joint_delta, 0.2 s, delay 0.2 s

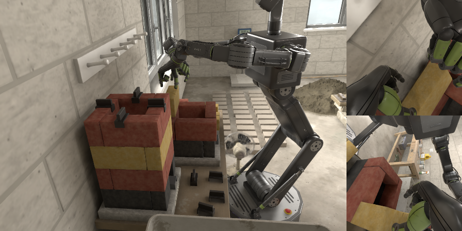R joints 73 44 -58 90 120 -79 -110, 498 -107 374, 42 49 -76, -76 65 0, 44, tips 15 7 124, 15 87 126, 7 44 74, -10 40 66, -22 39 60. L joints 104 19 -96 82 85 -56 26, 570 -24 375, 4 4 -100, -75 66 0, 44, tips 15 -6 125, 15 -87 126, 6 -44 74, -10 -41 66, -21 -39 59. Torso joints 461. Base. Camera 778 1197 813, -16 -88 -44, -98 21 -7

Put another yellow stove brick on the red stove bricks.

R498536500565483544582499t500499500i500500500m500500500r500500500l500500500 L495489514490519502436501t500500500i500500500m500500500r500500499l499500500 B500500500
